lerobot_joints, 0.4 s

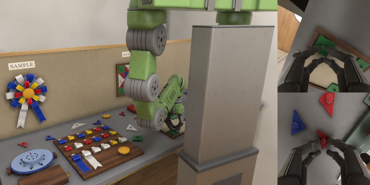R joints 31 17 50 19 147 104 -108, 528 -463 883, 0 0 -100, -71 -71 0, 17, tips 18 -16 146, 18 17 146, -18 14 146, -18 -16 146. L joints -53 -11 26 95 124 143 41, 287 -81 891, -1 0 -100, 72 69 0, 8, tips 18 11 146, 18 -13 146, -18 -6 146, -18 5 146. Torso joints 801. Base. Camera -634 553 1452, 86 -40 -31, -41 -91 0
{"right_j1.pos": 30.6, "right_j2.pos": 16.8, "right_j3.pos": 50.1, "right_j4.pos": 19.0, "right_j5.pos": 147.4, "right_j6.pos": 103.8, "right_j7.pos": -108.3, "right_grip.pos": 14, "right_thumb_x.pos": 18.5, "right_thumb_y.pos": -16.2, "right_thumb_z.pos": 146.3, "right_index_x.pos": 18.4, "right_index_y.pos": 17.0, "right_index_z.pos": 146.3, "right_middle_x.pos": -18.4, "right_middle_y.pos": 14.4, "right_middle_z.pos": 146.5, "right_ring_x.pos": -18.4, "right_ring_y.pos": -16.1, "right_ring_z.pos": 146.2, "left_j1.pos": -53.3, "left_j2.pos": -11.0, "left_j3.pos": 26.2, "left_j4.pos": 95.4, "left_j5.pos": 123.6, "left_j6.pos": 143.4, "left_j7.pos": 40.6, "left_grip.pos": 6, "left_thumb_x.pos": 18.1, "left_thumb_y.pos": 10.9, "left_thumb_z.pos": 145.7, "left_index_x.pos": 18.4, "left_index_y.pos": -13.3, "left_index_z.pos": 145.6, "left_middle_x.pos": -18.4, "left_middle_y.pos": -5.6, "left_middle_z.pos": 145.6, "left_ring_x.pos": -18.4, "left_ring_y.pos": 5.2, "left_ring_z.pos": 145.6, "t1.pos": 801.1, "forward.pos": 0.0, "left.pos": 0.0, "turn_left.pos": 0.0}

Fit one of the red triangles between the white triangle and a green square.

{"right_j1.pos": 30.6, "right_j2.pos": 16.6, "right_j3.pos": 50.3, "right_j4.pos": 19.2, "right_j5.pos": 147.4, "right_j6.pos": 103.9, "right_j7.pos": -108.2, "right_grip.pos": 4, "right_thumb_x.pos": 18.5, "right_thumb_y.pos": -9.8, "right_thumb_z.pos": 146.4, "right_index_x.pos": 18.4, "right_index_y.pos": 10.9, "right_index_z.pos": 146.3, "right_middle_x.pos": -18.4, "right_middle_y.pos": 6.4, "right_middle_z.pos": 146.6, "right_ring_x.pos": -18.4, "right_ring_y.pos": -9.8, "right_ring_z.pos": 146.2, "left_j1.pos": -53.6, "left_j2.pos": -11.9, "left_j3.pos": 25.7, "left_j4.pos": 96.5, "left_j5.pos": 124.3, "left_j6.pos": 142.6, "left_j7.pos": 41.6, "left_grip.pos": 0, "left_thumb_x.pos": 18.1, "left_thumb_y.pos": 0.7, "left_thumb_z.pos": 141.4, "left_index_x.pos": 18.4, "left_index_y.pos": 2.0, "left_index_z.pos": 139.2, "left_middle_x.pos": -18.4, "left_middle_y.pos": 9.2, "left_middle_z.pos": 137.8, "left_ring_x.pos": -18.4, "left_ring_y.pos": -9.5, "left_ring_z.pos": 137.8, "t1.pos": 801.1, "forward.pos": 0.0, "left.pos": 0.0, "turn_left.pos": 0.0}
